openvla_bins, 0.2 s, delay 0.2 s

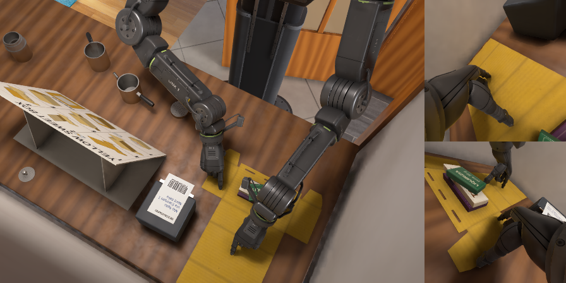R 26 82 1028, 17 41 89, -7 91 -41, 62, tips 14 -10 103, 13 92 103, 5 37 62, -8 34 56, -17 33 50. L 85 247 952, 4 33 94, 59 -77 24, 65, tips 13 11 103, 10 -97 100, 5 -37 63, -8 -34 55, -18 -33 50. Base. Camera 1758, 3 -42 -91

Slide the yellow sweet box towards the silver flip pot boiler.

126 116 134 129 125 125 189 128 128 128 129 126 128 128 128 128 128 128 128 128 128 128 130 114 134 128 125 123 159 128 128 128 129 131 129 128 128 128 128 128 128 128 128 128 128 128 128
